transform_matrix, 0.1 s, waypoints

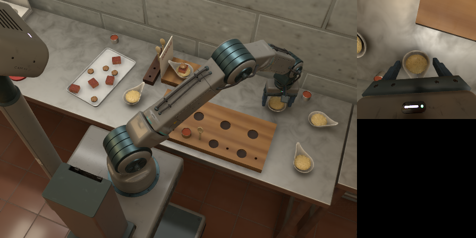R 561 -351 34, 0 -1 -100, -34 94 -1, 87. Base. Camera -364 -349 1279, 49 22 -85, 39 -92 -1
matrix: -0.941 -0.338 -0.005 0.561 -0.338 0.941 -0.010 -0.351 0.008 -0.008 -1.000 0.034; gripper: 0.087
base: 0.000 0.000 0.000

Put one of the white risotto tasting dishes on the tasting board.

matrix: -0.940 -0.340 0.008 0.560 -0.340 0.940 -0.010 -0.351 -0.004 -0.012 -1.000 0.027
